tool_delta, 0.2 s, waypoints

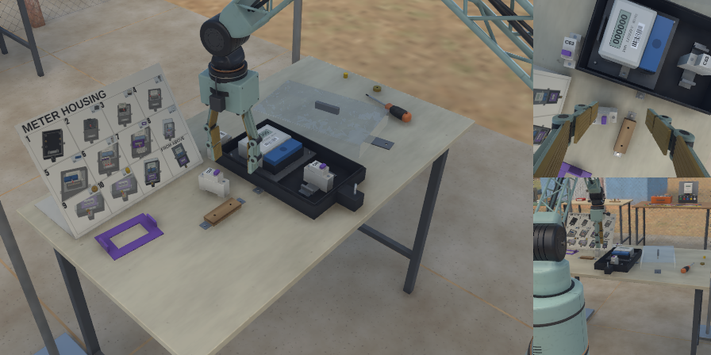R -80 854 1156, 2 100 -1, 85 -2 -52, 99. Camera 966, 0 62 78, 100 0 0

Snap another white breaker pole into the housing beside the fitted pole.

R467454503503500495500
